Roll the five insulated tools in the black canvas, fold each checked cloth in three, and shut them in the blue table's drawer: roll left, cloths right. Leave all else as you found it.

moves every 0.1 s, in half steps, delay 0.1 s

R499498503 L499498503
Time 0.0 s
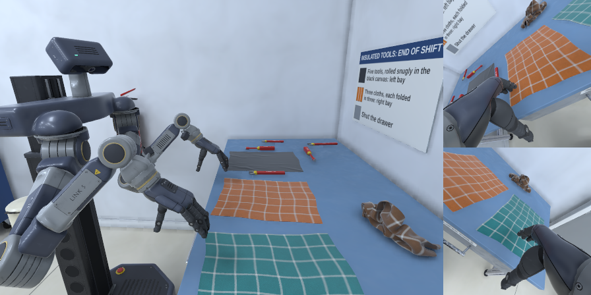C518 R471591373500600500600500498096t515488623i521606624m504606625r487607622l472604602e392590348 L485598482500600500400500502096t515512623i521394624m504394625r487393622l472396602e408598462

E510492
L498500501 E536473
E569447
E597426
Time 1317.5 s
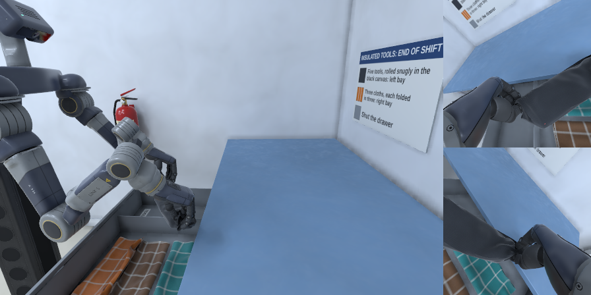C518 R468599393498600505593500536000t514538625i522550626m505549625r487547622l472549610e387595392 L447595445505599489407500464000t519456622i522442626m505453626r488453621l473451610e392584504

B500499502
B499499503
B499498504
B499498504
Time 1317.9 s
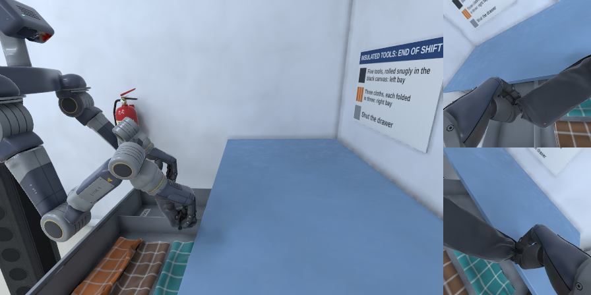C518 R468599394498600505593500537000t514538625i522550626m505549625r487547622l472549610e387595392 L447595446505599489407500463000t519456622i522442626m505453626r488453621l473451610e392584504

B499498504
B498498504
B498498505
B498497506
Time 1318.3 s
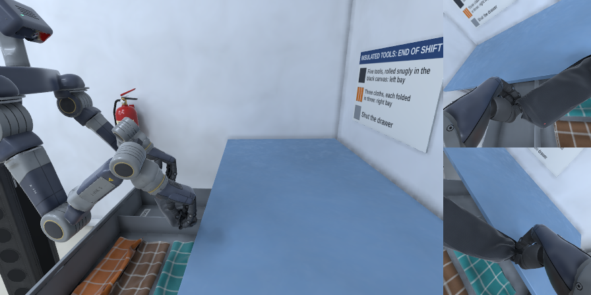C518 R468599394498600505592500538000t514538625i522550626m505549625r487547622l472549610e387595391 L447595446505599489408500462000t519456622i522442626m505453626r488453621l473451610e391584503

B498497507
B498497507
B498497507
B498496507
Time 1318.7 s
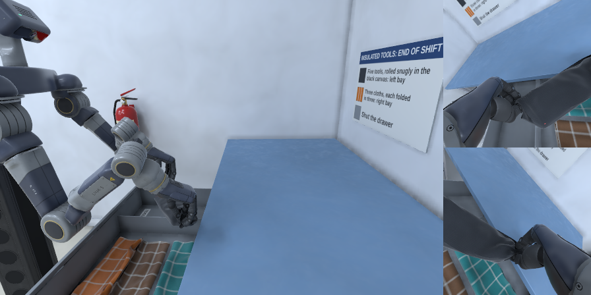C518 R468599396498600505592500540000t514538625i522550626m505549625r487547622l472549610e387595391 L446595447505599489408500460000t519456622i522442626m505453626r488453621l473451610e389584503

B498496507
B498496508
B497496509
B497496509
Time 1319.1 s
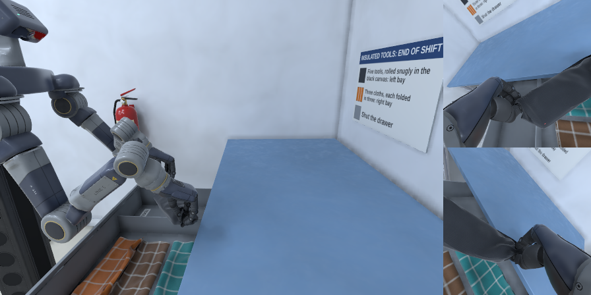C518 R469599397498600505591500542000t514539625i522550626m505549625r487547622l472549610e388595391 L445595448505599489409500458000t519456622i522442626m505453626r488453621l473451610e387584503

B497496508
B498496508
B498496509
B497496509
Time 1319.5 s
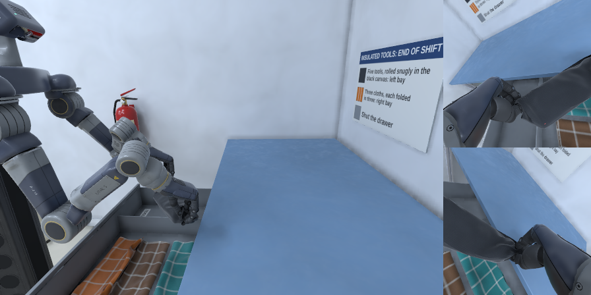C518 R469599399498600505589500545000t514539625i522550626m505549625r487547622l472549610e388595390 L444595449506599490411500455000t519456622i522442626m505453626r488453621l473451610e384584502

B497496509
B497496509
B498496509
B498496508
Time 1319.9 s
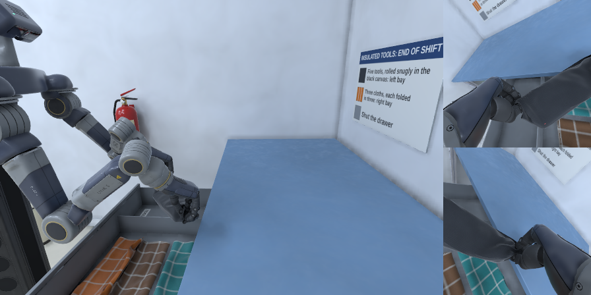C518 R469599401498600505588500547000t514539625i522550626m505549625r487547622l472549610e389595390 L443595451506599490412500453000t519456622i522442626m505453626r488453621l473451610e382584502

B498496508
B497496508
B497496508
B498497508
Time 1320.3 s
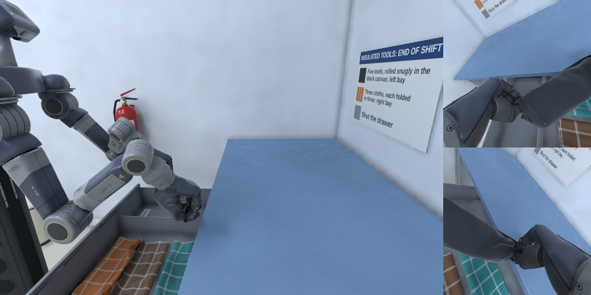C518 R470599403498600505587500549000t514539625i522550626m505549625r487547622l472549610e390595390 L442595451506599490413500451000t519456622i522442626m505453626r488453621l473451610e380584501

B498497508
B498497507
B498497506
B498497506
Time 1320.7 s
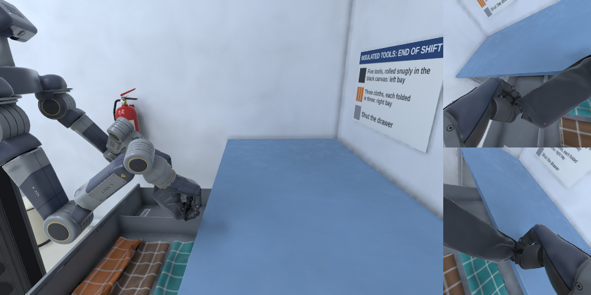C518 R470599404497600505586500551000t514539625i522550626m505549625r487547622l472549610e390595389 L441595453506599490414500449000t519456622i522442626m505453626r488453621l473451610e377584501

B498497506
B498497505
B499498505
B499498505
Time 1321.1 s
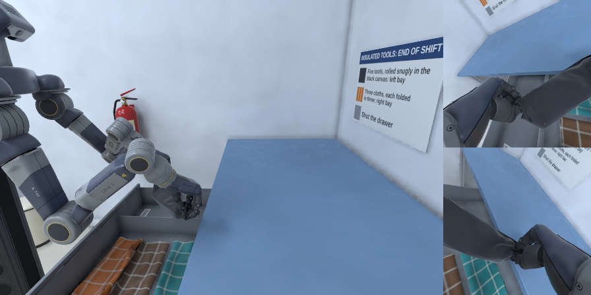C518 R470599405497600505585500553000t514539625i522550626m505549625r487547622l472549610e390595389 L440595453507599490415500447000t519456622i522442626m505453626r488453621l473451610e376584500

B499498504
B499498503
B499499502
B499499502
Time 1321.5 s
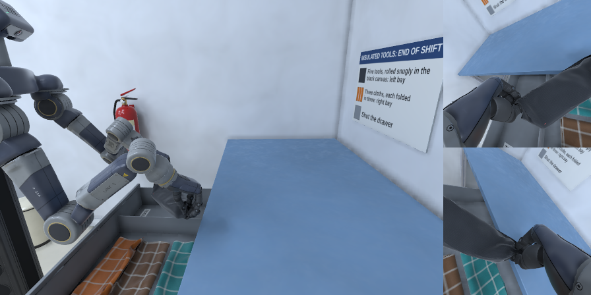C518 R470599406497600505584500554000t514539625i522550626m505549625r487547622l472549610e391595389 L440595453507599490416500446000t519456622i522442626m505453626r488453621l473451610e375584500

hold
hold
B500500501
B499499504
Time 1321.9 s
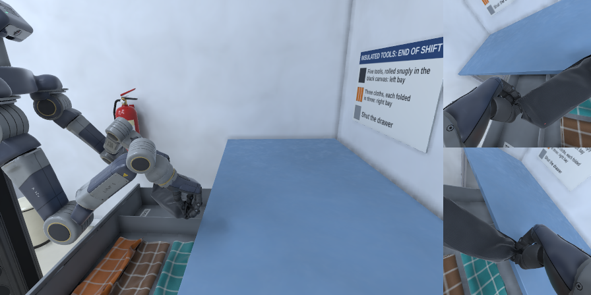C518 R470599406497600505584500554000t514539625i522550626m505549625r487547622l472549610e391595389 L439595453507599490416500446000t519456622i522442626m505453626r488453621l473451610e374584500

B498497506
hold
hold
B500500501
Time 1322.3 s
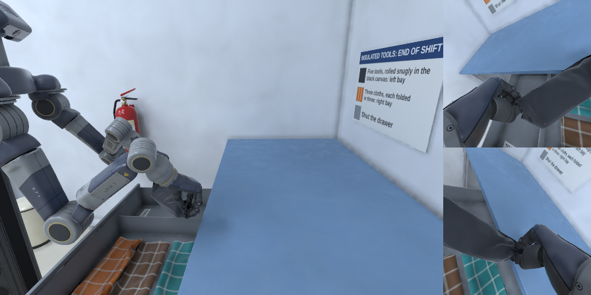C518 R470599407497600505584500555000t514539625i522550626m505549625r487547622l472549610e391595389 L439595454507599490416500445000t519456622i522442626m505453626r488453621l473451610e373584499

hold
B500499502
B499499503
B499498503
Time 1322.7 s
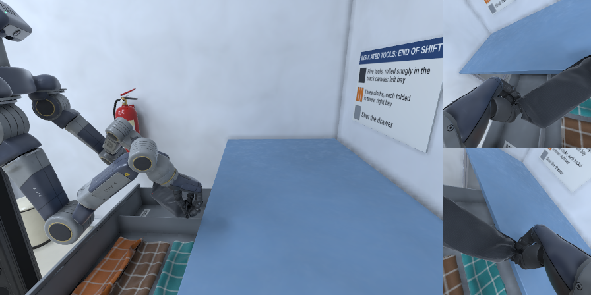C518 R470599408497600505583500555000t514539625i522550626m505549625r487547622l472549610e391595389 L439595454507599490417500445000t519456622i522442626m505453626r488453621l473451610e373584499

B499498503
B499498504
B498498505
B498497506
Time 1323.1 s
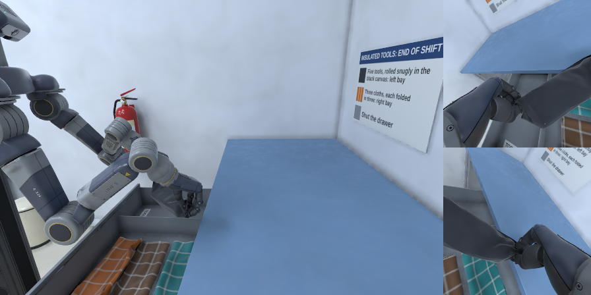C518 R470599408497600505583500556000t514539625i522550626m505549625r487547622l472549610e392595389 L438595455507599490417500444000t519456622i522442626m505453626r488453621l473451610e372584499

B498497506
B498497506
B498497506
B498497507
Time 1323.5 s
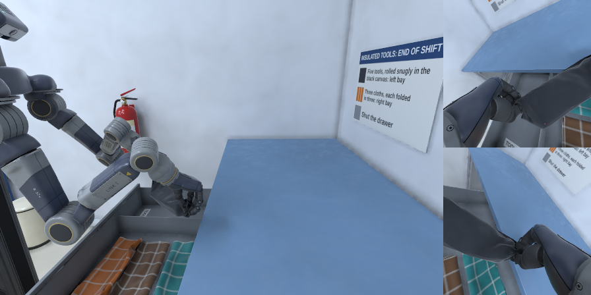C518 R470599409497600505582500558000t514539625i522550626m505549625r487547622l472549610e392595388 L437595455507599490418500442000t519456622i522442626m505453626r488453621l473451610e370584498

B498497507
B498497508
B498496508
B498496508
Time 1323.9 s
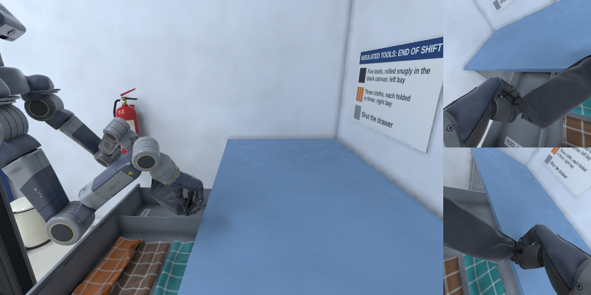C518 R470599411497600505580500560000t514539625i522550626m505549625r487547622l472549610e392595388 L436595456507599491420500440000t519456622i522442626m505453626r488453621l473451610e369584498

B497496508
B497496509
B497496509
B498496509
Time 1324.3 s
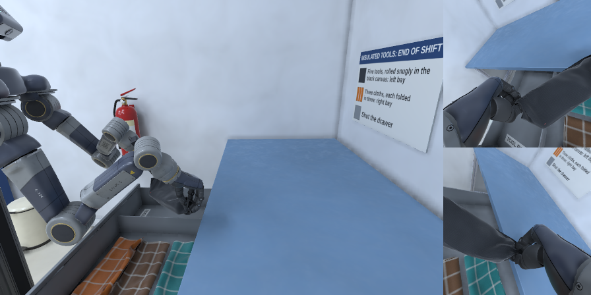C518 R470599413497600505579500562000t514539625i522550626m505549625r487547622l472549610e393595388 L435595457508599491421500438000t519456622i522442626m505453626r488453621l473451610e366584497

B498496509
B497496509
B497496508
B497496508
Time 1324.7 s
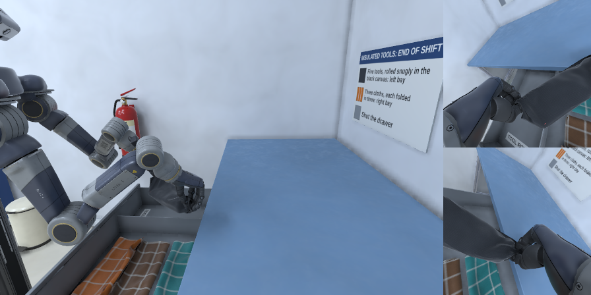C518 R470599415497600504577500564000t514539625i522550626m505549625r487547622l472549610e394595388 L434595458508599491423500436000t519456622i522442626m505453626r488453621l473451610e364584496

B498496509
B498496509
B498496508
B497496508
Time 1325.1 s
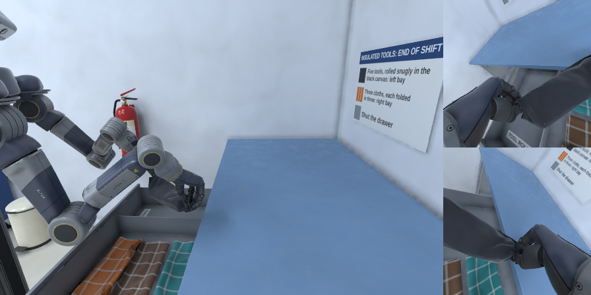C518 R470599416497600504575500566000t514539625i522550626m505549625r487547622l472549610e394595387 L433595459508599491425500434000t519456622i522442626m505453626r488453621l473451610e362584495

B497496508
B498496507
B498497507
B498497507
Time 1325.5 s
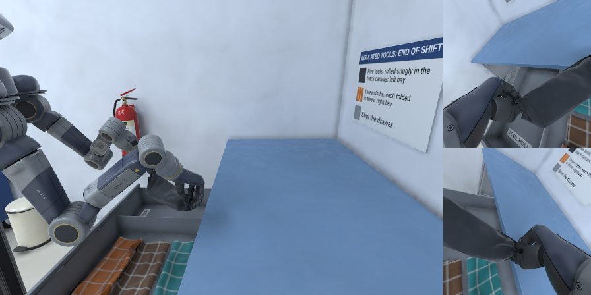C518 R470599418497600504574500568000t514539625i522550626m505549625r487547622l472549610e395595387 L432595459508599491426500432000t519456622i522442626m505453626r488453621l473451610e360584494

B498497506
B498497506
B498498506
B499498505
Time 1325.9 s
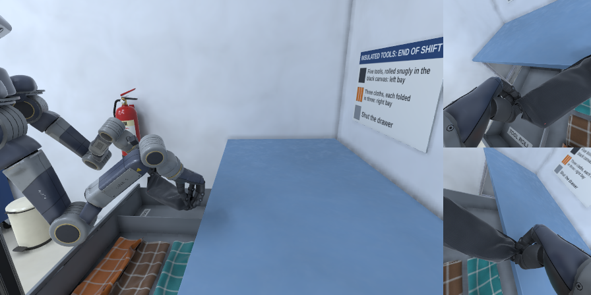C518 R470599419496600504572500569000t514539625i522550626m505549625r487547622l472549610e395595387 L431595460508599492428500431000t519456622i522442626m505453626r488453621l473451610e358584493

B499498504
B499498504
B499498503
B499498503
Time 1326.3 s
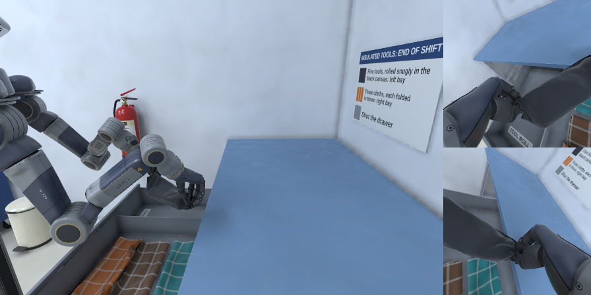C518 R470599420496600504571500570000t514539625i522550626m505549625r487547622l472549610e396595387 L430595460508599492429500430000t519456622i522442626m505453626r488453621l473451610e357584492

hold
B500500501
B500500501
hold
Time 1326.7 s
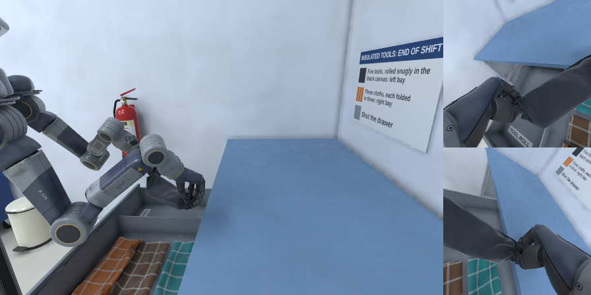C518 R470599420496600504571500570000t514539625i522550626m505549625r487547622l472549610e396595387 L430595460509599492429500430000t519456622i522442626m505453626r488453621l473451610e357584492

B499499503
B498498505
hold
hold
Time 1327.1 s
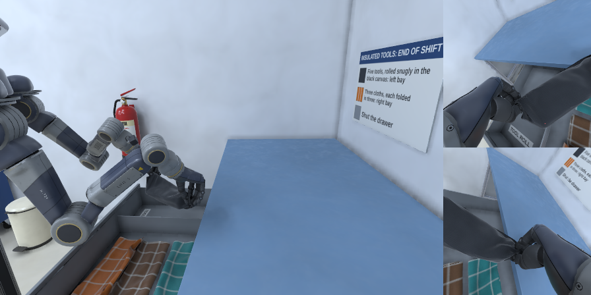C518 R469599421496600504570500571000t514539625i522550626m505549625r487547622l472549610e396595387 L429595461509599492430500429000t519456622i522442626m505453626r488453621l473451610e356584491

B500499501
hold
B499499502
B499499503
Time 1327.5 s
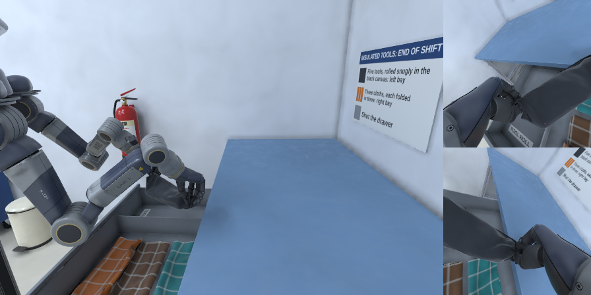C518 R470599421496600504570500571000t514539625i522550626m505549625r487547622l472549610e396595387 L429595461509599492430500429000t519456622i522442626m505453626r488453621l473451610e356584491

B499498503
B499498503
B499498504
B499498505
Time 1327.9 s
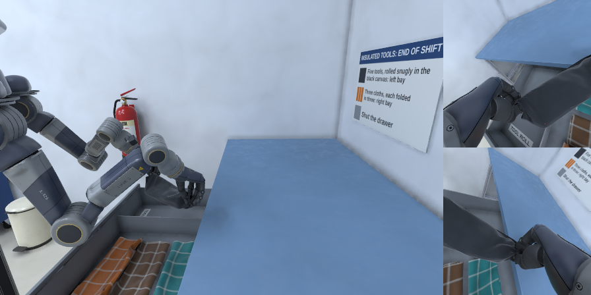C518 R469599422496600504569500572000t514539625i522550626m505549625r487547622l472549610e396595387 L429595461509599492431500428000t519456622i522442626m505453626r488453621l473451610e355584491

B498498506
B498497506
B498497506
B498497506
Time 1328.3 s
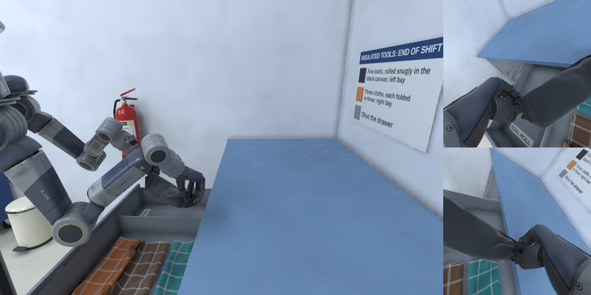C518 R469599423496600504568500573000t514539625i522550626m505549625r487547622l472549610e397595387 L428595461509599492432500427000t519456622i522442626m505453626r488453621l473451610e353584490

B498497507
B498496507
B498496508
B498497508
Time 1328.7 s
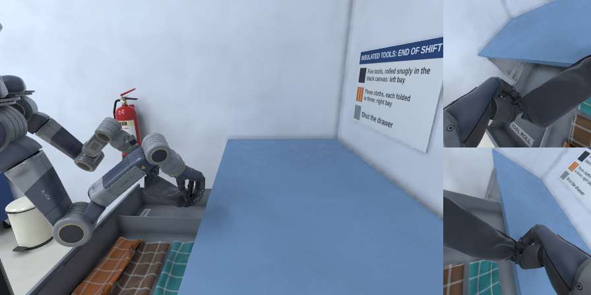C518 R469599424496600504567500575000t514539625i522550626m505549625r487547622l472549610e397595386 L427595462509599492433500425000t519456622i522442626m505453626r488453621l473451610e352584489

B498497508
B497496508
B497496509
B497496509
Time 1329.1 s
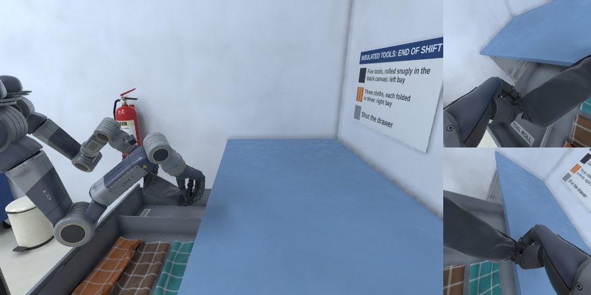C518 R469599426496600504565500576000t514539625i522550626m505549625r487547622l472549610e398595386 L425595463509599492435500424000t519456622i522442626m505453626r488453621l473451610e350584488

B498496509
B498495508
B497496508
B497496509
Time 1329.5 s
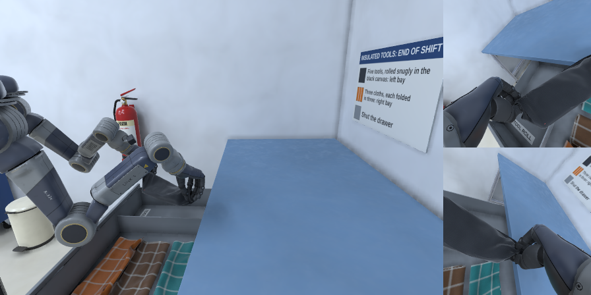C518 R468599428496600504563500578000t514539625i522550626m505549625r487547622l472549610e399595386 L424595463509599493437500422000t519456622i522442626m505453626r488453621l473451610e348584486

B497496509
B498496509
B498496508
B498496508
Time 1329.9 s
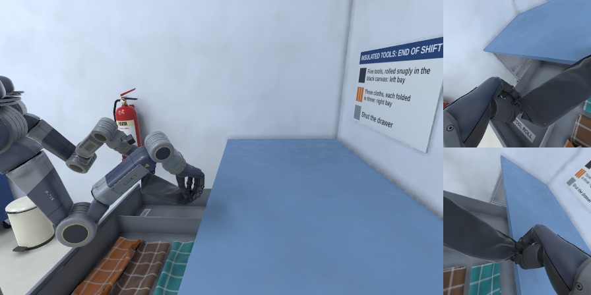C518 R468599430496600504560500580000t514539625i522550626m505549625r487547622l472549610e399595386 L423595463510599493440500420000t519456622i522442626m505453626r488453621l473451610e346584485

B497496508
B497496508
B498497508
B498497507
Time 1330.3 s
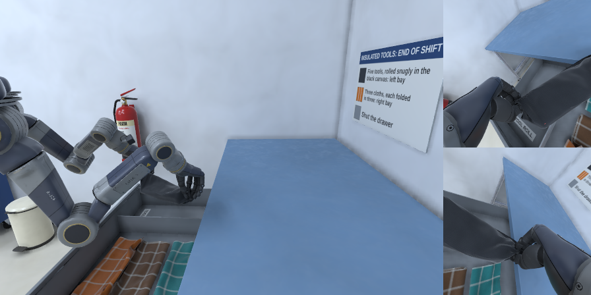C518 R467599431496600504558500581000t514539625i522550626m505549625r487547622l472549610e400595386 L421595464510599493442500419000t519456622i522442626m505453626r488453621l473451610e344584483

B498497507
B498497506
B498497506
B498497505
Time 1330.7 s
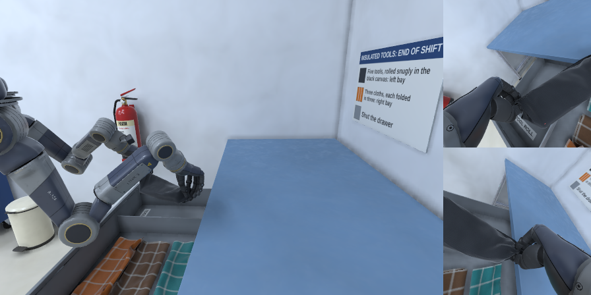C518 R467599432496600503557500582000t514539625i522550626m505549625r487547622l472549610e400595386 L420595464510599493443500418000t519456622i522442626m505453626r488453621l473451610e343584482

B499498505
B499498505
B499498504
B499498503
